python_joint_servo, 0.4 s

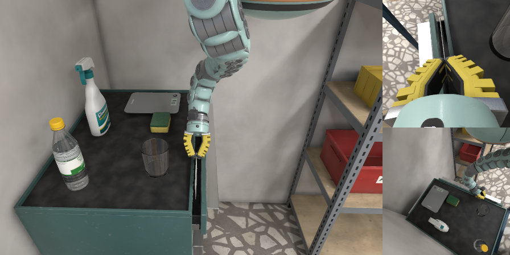R joints 56 -7 28 11 -73 32 -157, 192 -60 994, 56 51 -66, 69 -73 2, 0. Torso joints 924. Camera 618 383 1522, -55 -60 -57, -73 68 -1
arm.servo_j([0.975, -0.123, 0.494, 0.193, -1.282, 0.555, -2.736])
arm.gripper.move(0.000)
torso.move(0.924)

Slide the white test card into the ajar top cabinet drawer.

arm.gripper.move(0.024)
